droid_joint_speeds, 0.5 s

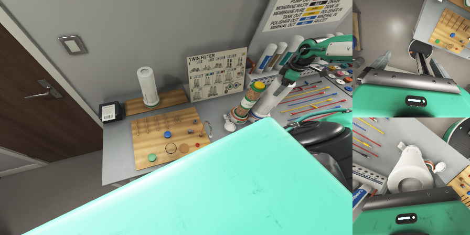R joints 25 110 -56 96 -73 60 138, 345 -722 259, 0 -1 -100, -50 86 -1, 88. L joints -10 129 33 123 132 -84 46, 403 298 549, 0 0 -100, 0 -100 0, 110. Torso joints 832. Base. Head -25 57. Camera 116 -31 750, 49 -24 -84, -43 -90 0

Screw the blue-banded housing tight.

[0.01, 0.02, 0.02, -0.02, 0.03, 0.03, -0.02, 0.29, 0.00, 0.00, 0.00, 0.00, 0.00, 0.00, 0.00, 0.00, 0.000, 0.000, 0.000, 0.000, 0.00, 0.00]
